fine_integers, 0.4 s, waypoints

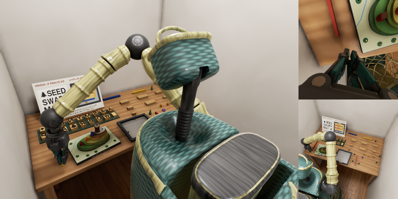R 473 310 74, 0 0 -100, -51 -86 0, 7. Base. Camera -219 348 740, 69 -54 -49, -59 -80 5
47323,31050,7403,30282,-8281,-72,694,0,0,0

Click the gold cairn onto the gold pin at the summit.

48866,18721,13738,27988,-14218,-113,0,-9,5,-2
